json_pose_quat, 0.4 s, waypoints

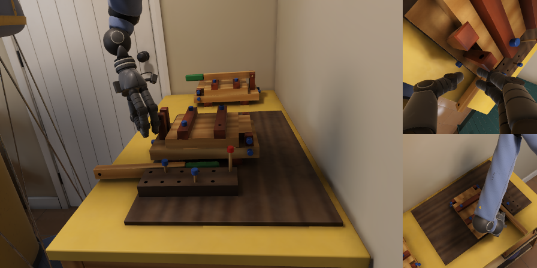R 548 -238 105, 18 -38 -91, 38 -82 42, 26, tips 0 -25 176, 15 24 178, -15 24 178. Base. Camera 606 -980 394, 12 91 -40, 98 -17 -8
{"arm": {"position": [0.548, -0.238, 0.105], "rotation": [0.208, 0.954, 0.211, 0.049], "gripper": 0.026, "thumb": [0.000, -0.025, 0.176], "index": [0.015, 0.024, 0.178], "middle": [-0.015, 0.024, 0.178]}, "base": [0.000, 0.000, 0.000]}

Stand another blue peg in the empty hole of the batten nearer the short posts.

{"arm": {"position": [0.577, -0.301, 0.152], "rotation": [0.158, 0.980, 0.114, 0.030], "gripper": 0.012, "thumb": [0.000, -0.019, 0.175], "index": [0.015, 0.018, 0.177], "middle": [-0.015, 0.018, 0.177]}}
